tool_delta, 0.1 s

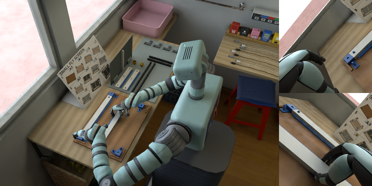R -144 1351 995, -9 99 -13, -91 -3 42, 27, tips 12 18 104, 18 58 105, 3 58 104. L -300 1254 768, -9 99 5, 90 10 -42, 81, tips 13 10 103, 18 -89 104, 3 -90 105. Base. Camera 1384, 0 75 66, 100 0 0

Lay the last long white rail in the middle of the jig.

R499500503500500499485t502514497i500492498m500496499 L500500500 B500500500
